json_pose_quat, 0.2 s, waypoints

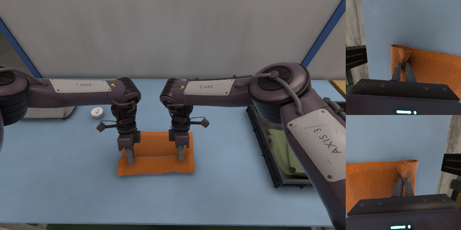R 450 -30 37, -44 -1 -90, -89 -5 44, 7. L 440 162 36, -45 -3 -89, 89 4 -45, 12. Base. Head 0 49. Camera 135 1 646, 66 0 -76, 0 -100 0
{"right": {"position": [0.450, -0.030, 0.037], "rotation": [0.162, 0.708, -0.668, -0.161], "gripper": 0.007}, "left": {"position": [0.440, 0.162, 0.036], "rotation": [0.155, -0.672, -0.704, 0.169], "gripper": 0.012}, "base": [0.000, 0.000, 0.000], "head": [0.001, 0.851]}

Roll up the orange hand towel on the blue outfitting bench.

{"right": {"rotation": [0.163, 0.706, -0.670, -0.160]}, "left": {"gripper": 0.010}}
